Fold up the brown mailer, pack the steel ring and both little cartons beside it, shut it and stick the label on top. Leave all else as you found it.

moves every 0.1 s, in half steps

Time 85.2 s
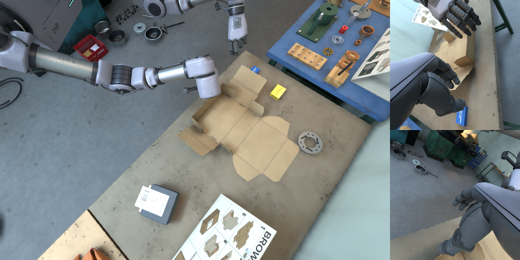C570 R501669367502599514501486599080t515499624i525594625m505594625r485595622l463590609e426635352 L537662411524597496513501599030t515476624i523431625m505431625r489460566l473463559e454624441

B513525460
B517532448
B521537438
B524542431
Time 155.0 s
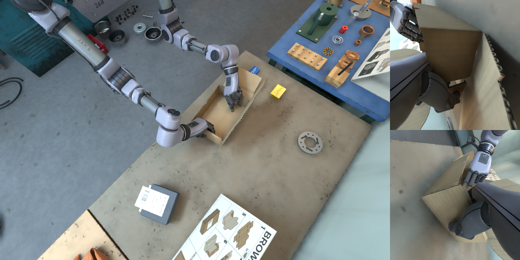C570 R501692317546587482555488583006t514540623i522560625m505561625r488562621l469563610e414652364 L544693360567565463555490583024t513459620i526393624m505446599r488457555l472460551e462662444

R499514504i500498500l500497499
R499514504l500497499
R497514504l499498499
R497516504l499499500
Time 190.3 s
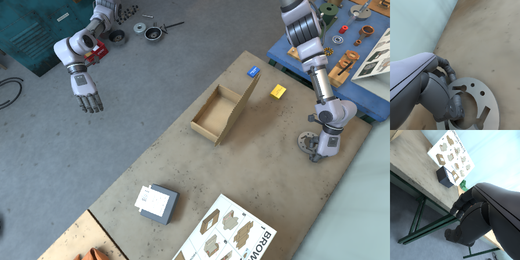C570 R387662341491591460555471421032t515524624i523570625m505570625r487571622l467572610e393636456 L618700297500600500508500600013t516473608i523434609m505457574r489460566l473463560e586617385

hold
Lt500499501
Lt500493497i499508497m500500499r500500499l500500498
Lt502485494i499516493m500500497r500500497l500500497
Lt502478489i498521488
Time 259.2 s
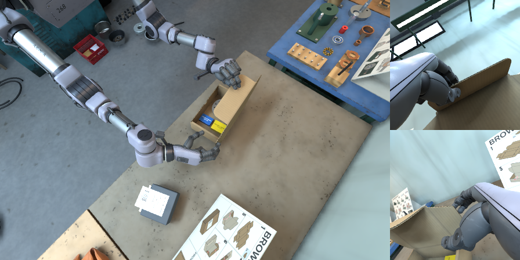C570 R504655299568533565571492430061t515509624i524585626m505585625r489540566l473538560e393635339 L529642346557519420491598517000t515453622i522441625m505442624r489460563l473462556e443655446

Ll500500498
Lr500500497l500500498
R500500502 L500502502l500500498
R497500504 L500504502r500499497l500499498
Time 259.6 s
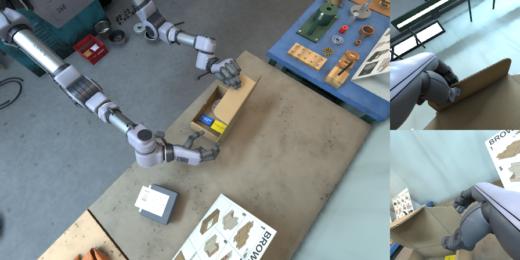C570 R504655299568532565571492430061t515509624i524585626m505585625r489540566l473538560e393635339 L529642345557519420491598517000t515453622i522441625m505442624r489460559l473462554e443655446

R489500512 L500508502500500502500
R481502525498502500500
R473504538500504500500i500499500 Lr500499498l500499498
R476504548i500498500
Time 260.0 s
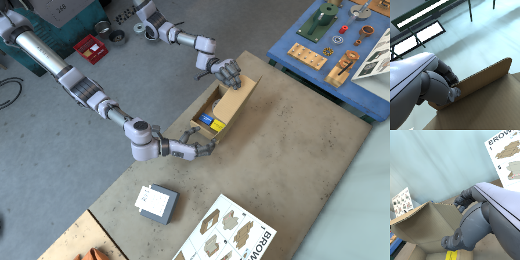C570 R499655304570533564569492429062t515509624i524587626m505585625r489540566l473538560e388643344 L529642346556519420491598517000t515453622i522441624m505442624r488458557l472461552e443655446

R483502553500502500500i500497500m500499500
R495500553500504498500i500496500
R505500556502504498500i500495500
R515502554502502500500i499494500
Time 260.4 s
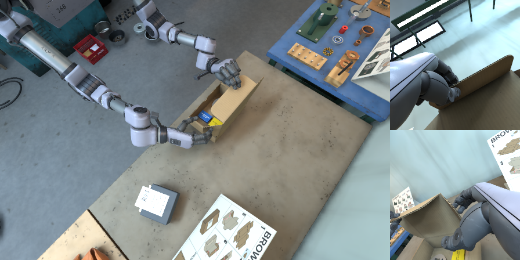C570 R498655315572532561567491426061t515509624i524585625m505584625r489540566l473538560e385651355 L529643346556519420491598517000t515453622i522441624m505442624r488458556l472460551e443655446

R523500553500502500500
R531502550500502500500
R534502546502502500500
R541502535500502500500i500497500
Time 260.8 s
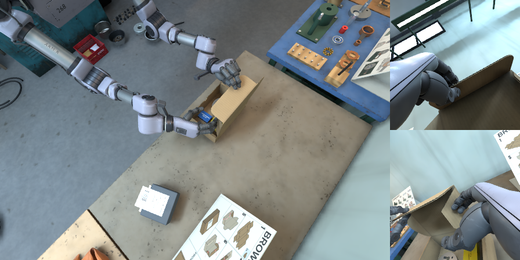C570 R503655323573532560565492425059t515509624i524582625m505584625r489540566l473538560e389652364 L529643346556519420491598517000t515453622i522441624m505442624r488458556l472460551e443655446

R548500526500502500500
R552498513500502500500i500501500
R549498504500504500500i500503500m500501500
R530498498i500503500
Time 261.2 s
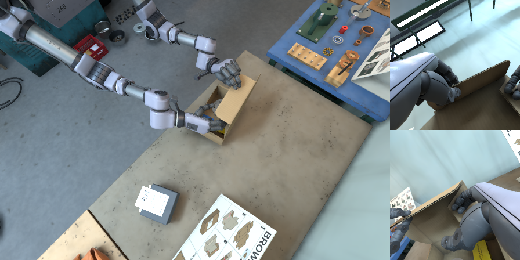C570 R514655326575532558563491423058t515509624i524582625m505583625r489540566l473538560e396647366 L529643346557519420490598517000t515453622i522441624m505442624r488458556l472460551e443655446

Ri500503500
Ri500503500
R500500500m500502500
Rm500502501
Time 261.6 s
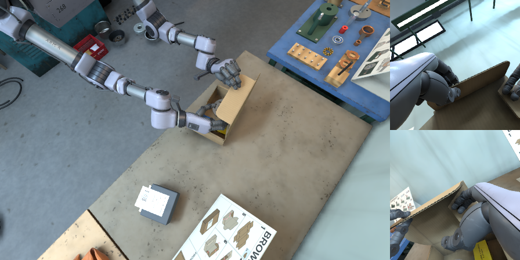C570 R515655326575532558563491423059t515509624i524583625m505583625r489540566l473538560e397646366 L529643346557519420490598517000t515453622i522441624m505442624r488458556l472460551e443655446

Rm500502501
Ri500502500
Ri500502500m500502500
hold
hold
Rm500502500 Lt507470482i499518492r500499500l500499500
Ri500502500
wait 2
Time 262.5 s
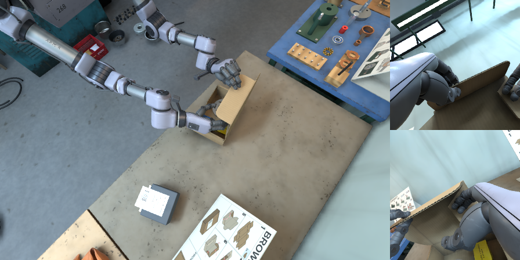C570 R515655326575532558563491423060t515509624i524584625m505584626r489540566l473538560e397646366 L529643346557519420490598517000t516453622i522441624m505442624r488457556l472460551e443655446

R474502485500490500500t500504500i500497500m500497500
R448502473500482500500t500507500i499493500m500493500
R438502456500482500500t500510500i499490500m500489500
R451502448500488500500t500511500i499489500m500488500
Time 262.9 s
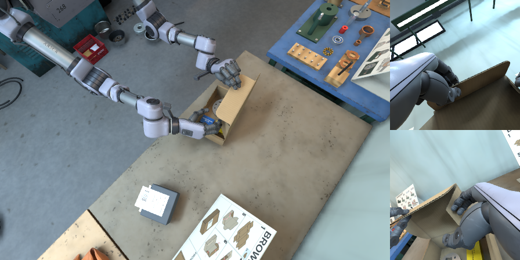C570 R508655322570532563569491428051t515514624i523579625m505580626r489540566l473538560e391648358 L529643346557519420490598517000t516453622i522441624m505442624r488457556l472460551e443655446

R473500437498488500500t500510500i500495500m500494500
R491498431496488501500t500503500i500495500m500495500
R490492455485496496500t500503500i500497500m500497500
R477494491474506489500i500498500m500497499
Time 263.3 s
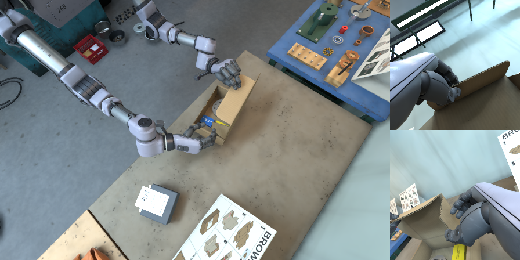C570 R503654309565533568574489434032t515523624i523571625m505570626r489540566l473538560e390643346 L529643346557519420490598517000t516453622i522441624m505442624r488457556l472460551e443655446

R469500512470510488500t501512498i500494499m500493498r500500497l500500498 L496504503
R469498512468510488500t500501500i500499500m500499500r500500499l500499500
R471494508466510486500r500500501
R473494510468510486500m500503501r500500502l500500501
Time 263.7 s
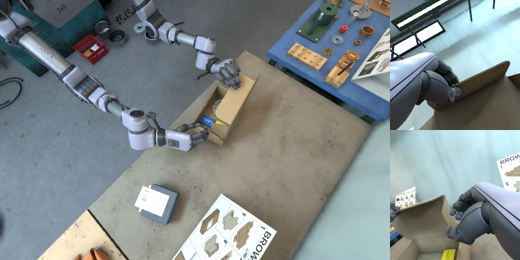C570 R496654310574542552567464435025t515527624i522567625m505567625r489540565l473537559e383652353 L529643346556519420490598517000t516453622i522441624m505442624r488457556l472460551e443655446

R480494513468510486500r500500501
R490490515468510486500
R496486517468510486500
R500486516470510486500
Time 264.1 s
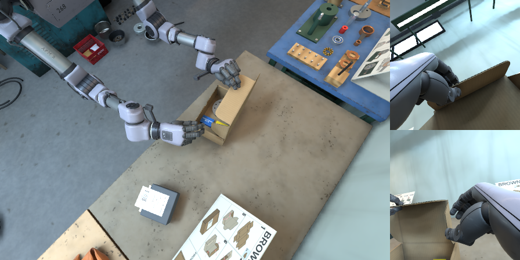C570 R494652312582545536557443441028t515525624i522568625m505568625r489540566l473538560e379657360 L529643346556519420490598517000t516453622i522441624m505442624r488457556l472460551e443655446

R500486518468510486500
R500486518468510486500
R500484518468510486500
R502486518468510486500
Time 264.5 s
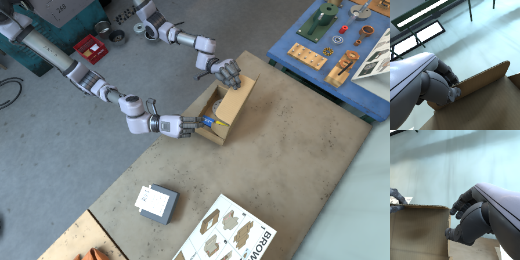C570 R494648315589543518546424453028t515525624i522568625m505568625r489540566l473538560e378659367 L529643346557519420490598517000t516453622i522441624m505442624r488457556l472460551e443655446

R505486520468510486500 Lt505471482m500516492
R509488521470510486500
R511492519474508489500
R514494516481506490500
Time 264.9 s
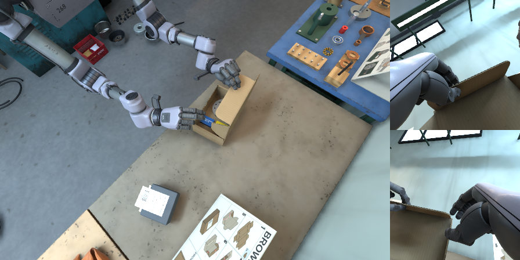C570 R496645319593536502535412469028t515525624i522568625m505568625r489540566l473538560e378660372 L529643346557519420490598517000t516453622i522441624m505442624r488457556l472460551e443655446

R514496514483504492500
R514496514485504494500
R514496514485504494500
R514496514483504494500
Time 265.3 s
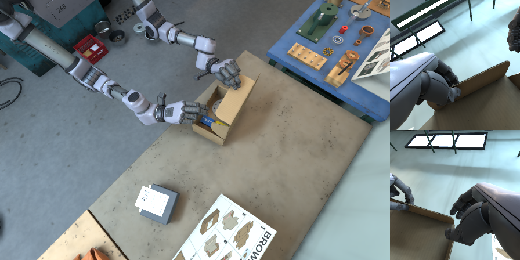C570 R499644322595532496530407477028t515525624i522568625m505568625r489540566l473538560e379659372 L529643346557519420490598517000t516453622i522441624m505442624r488457556l472460551e443655446

R514496514483506494500
R514496514485506492500
R514496514485504492500
R514496514483504494500
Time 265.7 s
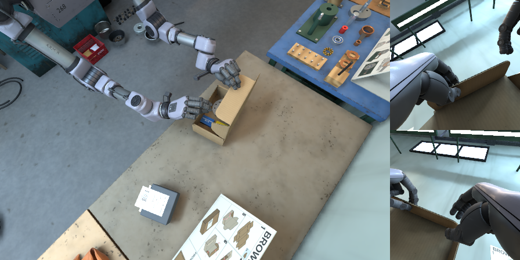C570 R502643325596525487523403489028t515525624i522568625m505568625r489540566l473538560e380659372 L529643346557519420490598517000t515453622i522441624m505442624r488457556l472460551e443655446

R514496514483504494500
R516496512485504494500
R533498506
R552498499498500498500
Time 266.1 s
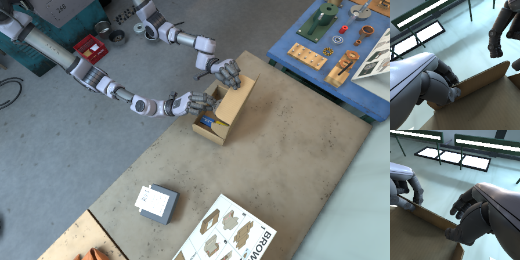C570 R506642327596520482520402498028t515525624i522568625m505568625r489540566l473538560e383657370 L528643346557519420490598517000t515453622i522441624m505442624r488457556l472460551e443655446

R560498496
R556500497
R534502499
hold
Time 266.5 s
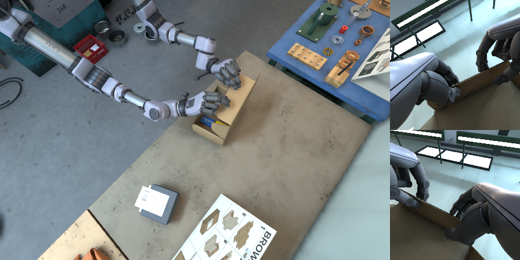C570 R518642327597519482519402498028t515525624i522568625m505568625r489540566l473538560e392649363 L529643346557519420490598517000t515453622i522441624m505442624r488457556l472460551e443655446

hold
hold
Rt500502500i500499500m500498500 Lt504477488i499514494m500512494
Rt500505500i500496500m500495500 Lt501492497i500505499m500504499
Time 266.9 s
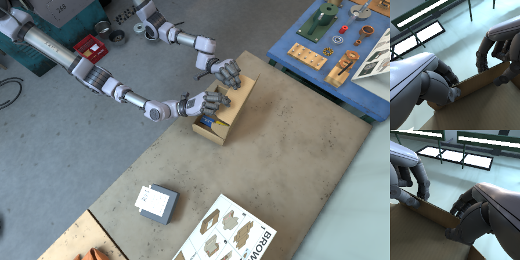C570 R518642327597519482519402498026t515526624i522568625m505567625r489540566l473538560e392649363 L529643346557519420490598517000t515454622i522441624m505442624r488457556l472460551e443655446

R500500500t500505500m500495500 Lt500501500i500499500m500499500
Rt500505500i500495500m500495500
Rt500504500i500495500m500495500 Li500499500
R500500500498502500500t500504500i500495500m500495500 L505500505t500500499m500499500
